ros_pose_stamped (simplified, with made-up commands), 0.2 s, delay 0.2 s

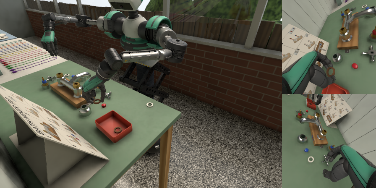R 524 -292 1001, -1 0 -100, 70 71 -1, 31, tips 15 23 124, 24 70 125, 6 70 125, -10 40 66, -21 39 60. L 635 284 948, 0 0 -100, -63 77 0, 26, tips 15 -23 124, 23 -63 125, 6 -64 125, -10 -42 56, -22 -42 51. Base. Camera 943 839 1380, -61 -56 -56, -66 75 -4
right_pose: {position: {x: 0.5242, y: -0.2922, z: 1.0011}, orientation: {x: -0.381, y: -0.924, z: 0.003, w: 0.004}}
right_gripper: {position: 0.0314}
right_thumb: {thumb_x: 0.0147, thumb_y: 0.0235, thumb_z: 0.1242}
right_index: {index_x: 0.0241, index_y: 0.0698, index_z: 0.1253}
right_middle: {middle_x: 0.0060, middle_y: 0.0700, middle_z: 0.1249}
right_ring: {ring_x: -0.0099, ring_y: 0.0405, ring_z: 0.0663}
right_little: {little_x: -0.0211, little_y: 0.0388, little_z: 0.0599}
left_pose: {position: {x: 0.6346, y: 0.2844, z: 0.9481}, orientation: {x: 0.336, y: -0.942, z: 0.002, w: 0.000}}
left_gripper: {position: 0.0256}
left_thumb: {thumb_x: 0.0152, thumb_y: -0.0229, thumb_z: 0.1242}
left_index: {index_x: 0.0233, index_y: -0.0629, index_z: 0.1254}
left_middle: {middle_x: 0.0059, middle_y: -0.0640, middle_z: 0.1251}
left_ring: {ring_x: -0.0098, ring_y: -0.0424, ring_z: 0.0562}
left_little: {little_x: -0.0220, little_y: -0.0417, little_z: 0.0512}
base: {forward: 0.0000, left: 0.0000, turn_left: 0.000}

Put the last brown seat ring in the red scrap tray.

right_pose: {position: {x: 0.5243, y: -0.2922, z: 1.0012}, orientation: {x: -0.381, y: -0.924, z: 0.003, w: 0.004}}
right_gripper: {position: 0.0315}
right_thumb: {thumb_x: 0.0149, thumb_y: 0.0237, thumb_z: 0.1242}
right_index: {index_x: 0.0242, index_y: 0.0693, index_z: 0.1253}
right_middle: {middle_x: 0.0060, middle_y: 0.0692, middle_z: 0.1249}
right_ring: {ring_x: -0.0100, ring_y: 0.0407, ring_z: 0.0654}
right_little: {little_x: -0.0208, little_y: 0.0387, little_z: 0.0600}
left_pose: {position: {x: 0.6392, y: 0.3682, z: 0.9210}, orientation: {x: 0.325, y: -0.946, z: -0.003, w: 0.001}}
left_gripper: {position: 0.0106}
left_thumb: {thumb_x: 0.0162, thumb_y: -0.0332, thumb_z: 0.1221}
left_index: {index_x: 0.0226, index_y: -0.0580, index_z: 0.1241}
left_middle: {middle_x: 0.0059, middle_y: -0.0591, middle_z: 0.1233}
left_ring: {ring_x: -0.0099, ring_y: -0.0421, ring_z: 0.0562}
left_little: {little_x: -0.0215, little_y: -0.0410, little_z: 0.0514}
